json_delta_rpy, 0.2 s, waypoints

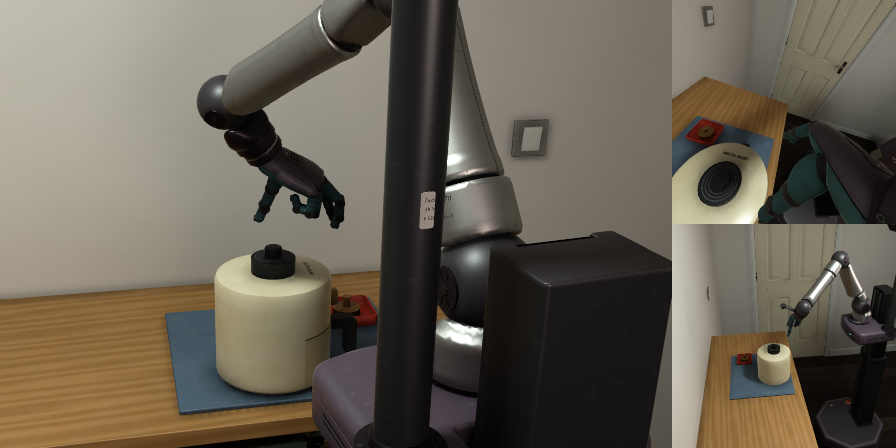R 539 58 328, 29 -6 -95, -28 -96 -3, 96, tips 16 -12 123, 24 105 125, 7 106 125, -10 41 66, -22 40 59. Base. Camera -693 472 778, 88 -34 -33, -35 -93 3

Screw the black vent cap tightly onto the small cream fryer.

{"arm": {"position": {"x": -46.5, "y": -5.6, "z": 17.0}, "rotation": {"roll": -2.4, "pitch": -5.2, "yaw": 8.1}, "thumb": {"thumb_x": 0.0, "thumb_y": -0.1, "thumb_z": 0.2}, "index": {"index_x": 0.0, "index_y": 1.7, "index_z": -0.2}, "middle": {"middle_x": 0.0, "middle_y": 0.3, "middle_z": 0.0}, "ring": {"ring_x": 0.0, "ring_y": 0.1, "ring_z": 0.4}, "little": {"little_x": 1.0, "little_y": -1.0, "little_z": 1.0}}, "base": {"forward": 0.1, "left": -0.1, "turn_left": 0.0}}
